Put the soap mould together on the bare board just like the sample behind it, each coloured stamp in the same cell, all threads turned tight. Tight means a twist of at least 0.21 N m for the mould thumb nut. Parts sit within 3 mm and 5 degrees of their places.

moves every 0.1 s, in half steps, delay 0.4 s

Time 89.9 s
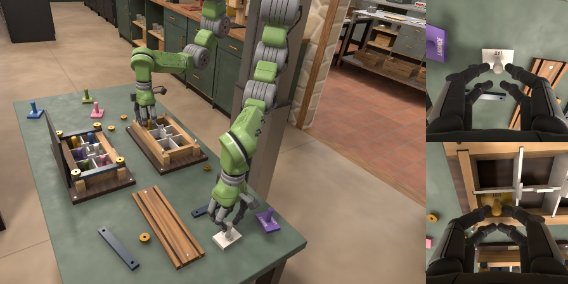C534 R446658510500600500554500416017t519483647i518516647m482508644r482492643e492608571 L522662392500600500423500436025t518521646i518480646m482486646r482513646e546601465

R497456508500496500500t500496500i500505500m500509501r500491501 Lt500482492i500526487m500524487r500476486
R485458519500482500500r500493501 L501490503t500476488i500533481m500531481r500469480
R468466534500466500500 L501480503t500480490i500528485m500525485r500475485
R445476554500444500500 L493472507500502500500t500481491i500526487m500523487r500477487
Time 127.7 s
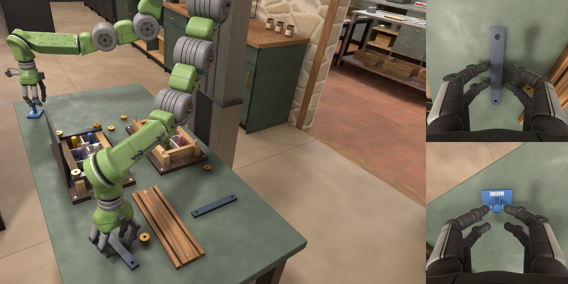C534 R325661542501600501487500599021t519481645i518518645m482519645r482481645e399592563 L451673376501600500569499573026t519522645i518480645m482480645r482520645e481606447

Rt500505499i500494499m500494498r500506498 Li500504499
Rt500516495i500479492m500480491r500519491 Lm500504499
Rt500504500i500496500m500498500r500501500
Rm500501501r500499501
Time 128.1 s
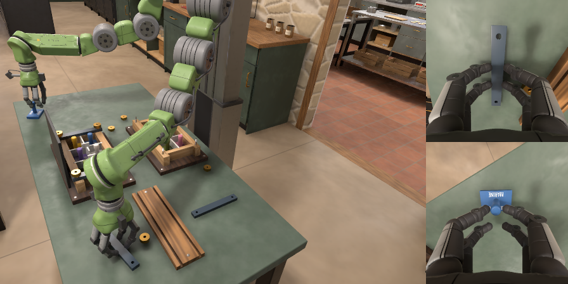C534 R325663542500600500486500599022t519480646i518518646m482517647r482484647e399593563 L451673376500600500569500573019t519519645i518483645m482483645r482517645e481606447

Rt500509497i500487495m500491497r500509497
Rt500519491i500473486m500477487r500524487
R502492501t500520490i500472485m500475485r500525485 L502496504
R502484501t500519491i500474487m500479488r500521488 L502486504
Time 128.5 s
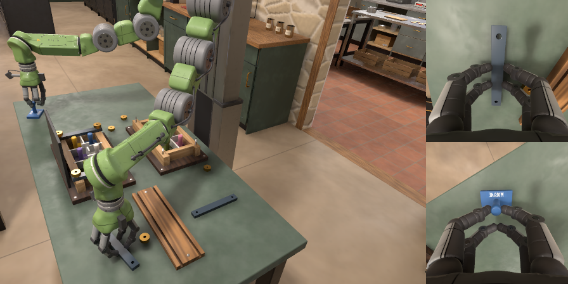C534 R325663542500600500486500599013t519484646i518514645m482506643r482493643e399593563 L451673376500600500569500573018t519518645i518484645m482484645r482517645e481606447

R502472501t500517493i500476489m500481490r500519490 L501468503
R502464501t500516493i500477489m500482491r500517491 L502450501t500497499i500504499m500505499r500495499
R502466501t500515494i500478490m500483492r500517492 L502440501t500496499i500505499m500505499r500495499
R503478502t500514494i500479490m500484492r500516492 L502444504t500501502i500496503m500497503r500504503
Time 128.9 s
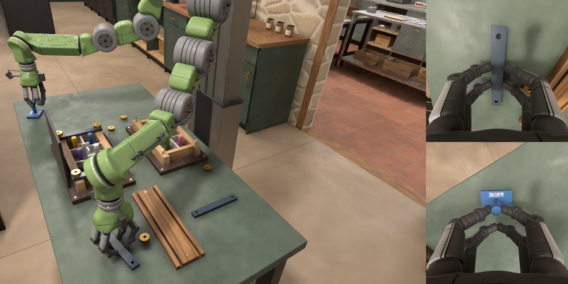C534 R325662542500600500486500599012t519485645i518513645m482505643r482495643e399593563 L451673376500600500569500573018t519518645i518484645m482484645r482517645e481606447

R503490502t500513495i500480492m500485493r500515493 L501458503t500500502i500498503m500498503r500503503
Ri500482492m500487493r500514493 L499472502t500499502
Rt500512495i500483493m500488494r500512494 L500486500t500491497i500512496m500513495r500488496
Rt500511496i500485494m500489495r500511495 Lt500499500i500501500m500502500r500499500
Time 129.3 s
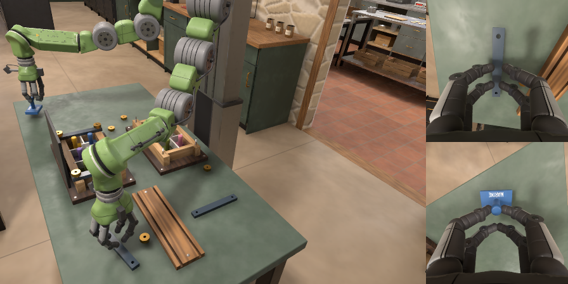C534 R325656541500600500486500599012t519485646i518513645m482505644r482495644e400591563 L451665376500600500569500573010t519515645i518489644m482489644r482510644e482606447

Rt500510496m500490495r500510495 Lt500500501m500498501
Ri500487494m500491496r500509496 Lt500503502m500494502
Rt500509496i500487495m500492496 Lm500496501r500503501
Ri500488495r500508496
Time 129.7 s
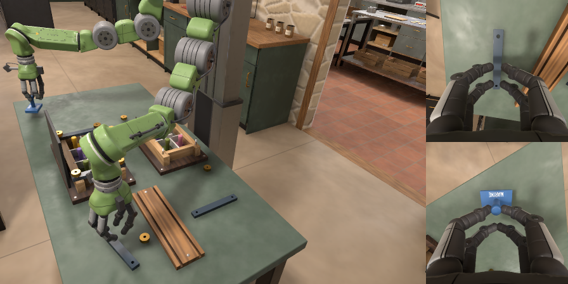C534 R325655542500600500486500599012t519485646i518513646m482505644r482495644e400591563 L451658376500600500569500573009t519513646i518488646m482489646r482512646e481605447

R502496501
L501498503499500502500
hold
hold
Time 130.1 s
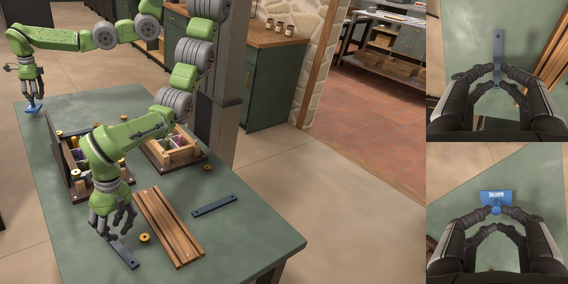C534 R325655542500600500486500599012t519485646i518513646m482506644r482494644e400591563 L451659376500600500569500573009t519513647i518487646m482487647r482512646e481604446

hold
hold
L502498501
hold
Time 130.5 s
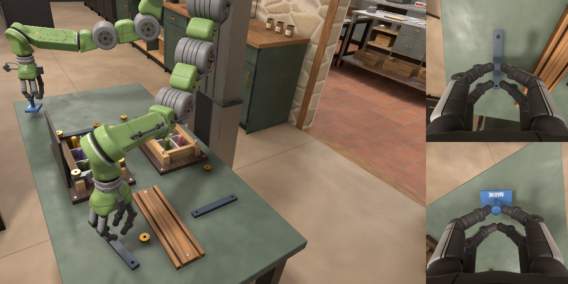C534 R325655541500600500486500599013t519485646i518513646m482506644r482494644e400591563 L451659376500600500569500573010t519513647i518487646m482487647r482513646e482605447

hold
L502496501
B495502500
B486506500
L505498503 B473512500
B462517500
L515496503 B452521500
B445524500
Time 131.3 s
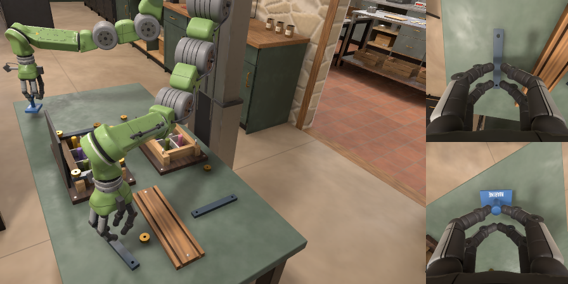C534 R326655542500600500486500599013t519485646i518513646m482506644r482494644e400591563 L451658376500600500569500573010t519513647i518487646m482487647r482513646e482605447

Ri500487495m500491496r500509496 B440526500
R500500500 B438526500
B439526500
B443524500
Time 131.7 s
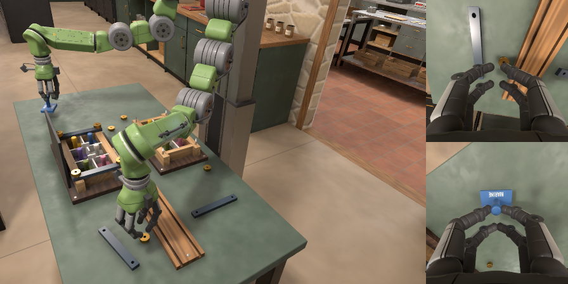C534 R344655545500600500486500599013t519485646i518513646m482506644r482494644e416591567 L469658379500600500569500573010t519513647i518487646m482487647r482513646e498605450

B449522500
B457518500
B468514500
B479509500
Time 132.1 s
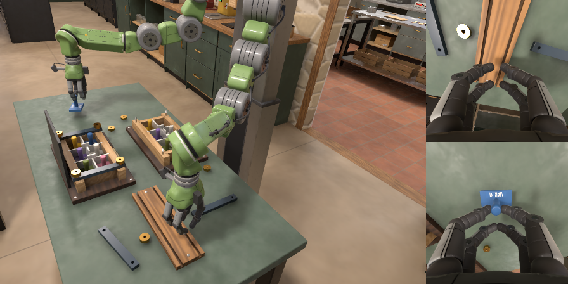C534 R371655550500600500486500599013t519485646i518513646m482506644r482494644e442591571 L497658384500600500569500573010t519513647i518487646m482487647r482513646e524605454

hold
hold
hold
hold
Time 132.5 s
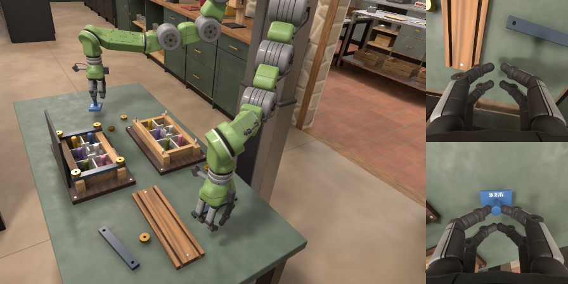C534 R389654553500600500486500599013t519485646i518513646m482506644r482494644e461590575 L515658387499600500569501573010t519513647i518487646m482487647r482513646e543604458

hold
hold
hold
hold
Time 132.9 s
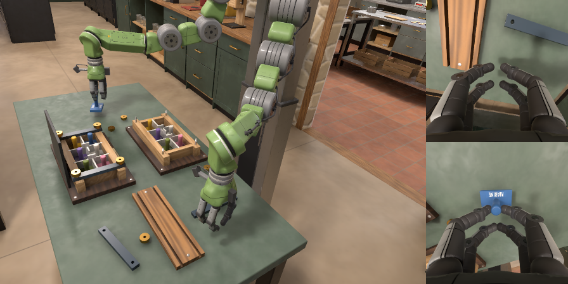C534 R388656553500600500486500599013t519485646i518513646m482506644r482494644e463590575 L514659388500600500569500573010t519513647i518487646m482487647r482513646e545604458

hold
hold
R502498501 L499500502500502500500
R513488499500498500500 L503500509500510500500t500506500i500494500m500494500r500506500
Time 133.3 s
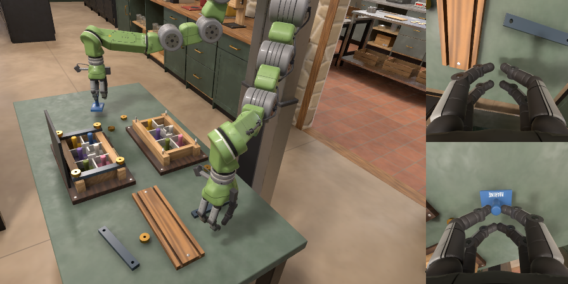C534 R390655554500600500486500599013t519485646i518513646m482506644r482494644e464591575 L515658388500600500569501573010t519513647i518487646m482487647r482513646e546605459

R526476493500496500500 L505502518500524500500t500511500i500488500m500488500r500512500
R549464485500492500500 L505506532500548500500t500515500i500485500m500485500r500516500
R570458475500490500500 L504510544500572500500i500488500m500488500r500512500
R594454464500484500500 L504514555500592500500
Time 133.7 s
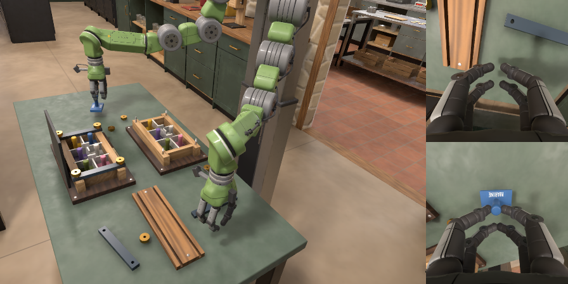C534 R389655553500600500486500599013t519485646i518513646m482506644r482494644e464591575 L515659388500600500570500572010t519513647i518487646m482487647r482513646e545605458

R611452456499482497500 L504514563500604500500
R622452454499480497500 L503516567501610498500
R625454454501480498500 L503516567501612498500
R626460452501480498500e571506509 L503516564500610500500
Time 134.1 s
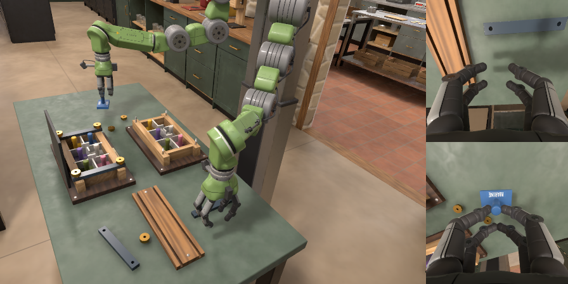C534 R400648549499600500480500598013t519485646i518513646m482506644r482494644e471591575 L515660394500600500592500540039t519528647i518473646m482473647r482527646e547608463

R624468451501478496500e563512511 L504516563500604500500e509512530
R624480451501478496500e558506515 L502516554500588500500e506508523
R622490451501480496500e554496520 L501514542500568500500e507506519
R615500454499482497500 L501512527500542500500
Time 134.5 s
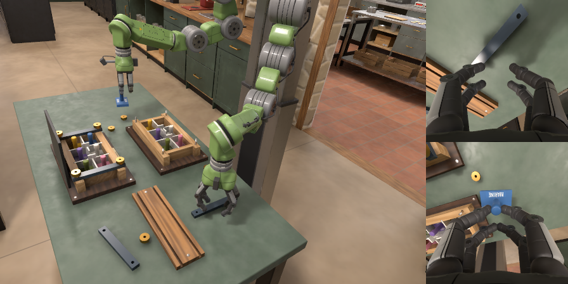C534 R424638540498600500466499594013t519485646i518513646m482506644r482494644e489590577 L516664408500600500594500465042t519529647i518471646m482471647r482529646e550613474

R603508461499484497500 L501510513500522500500
R582516471499486497500 L501508506
R559520480499490497500
R534524489499494497500 L501500503
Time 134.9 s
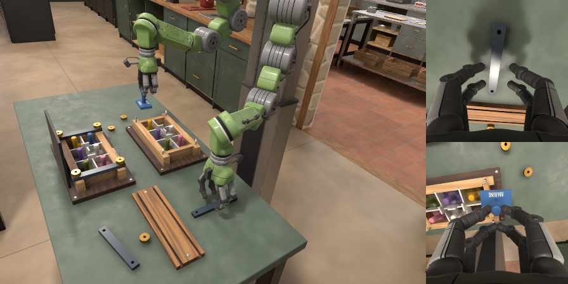C534 R449634530499600500453499588013t519485646i518513646m482506644r482494644e502592581 L516667417500600500559500419042t519529647i518471646m482471647r482529646e553616483

R515524496
R506520499
R503516502
R502512504
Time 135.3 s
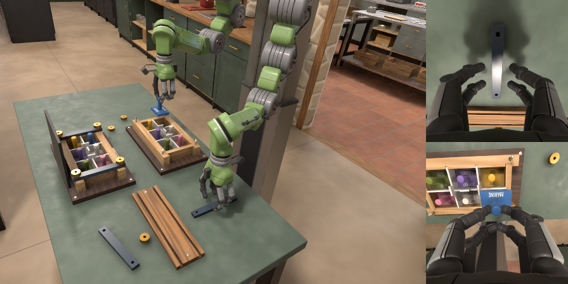C534 R464637524500600500445500584013t519485646i518513646m482506644r482494644e507594584 L516668418500600500555500416042t519529647i518471646m482471647r482529646e553616484

R501508503
hold
hold
hold
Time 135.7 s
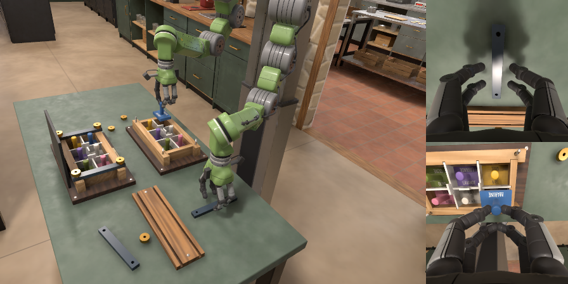C534 R465642523500600500445500584013t519485646i518513646m482506644r482494644e508596585 L516668418500600500555500416042t519529647i518471646m482471647r482529646e553616485

R503502502
R506508502499500502500
R506516502
R503522502
R501524503
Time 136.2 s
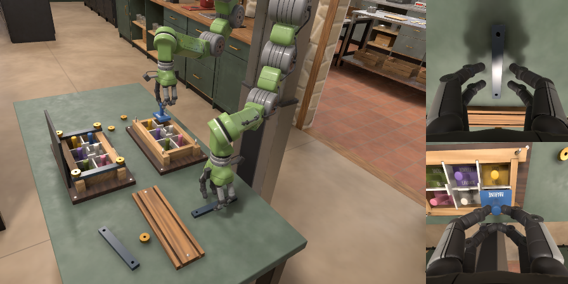C534 R465642523500600500445500584013t519485646i518513646m482506644r482494644e508597585 L516668418500600500555500416042t519529647i518471646m482471647r482529646e553616484

R499524502
R501518503
R501512503
R502504501
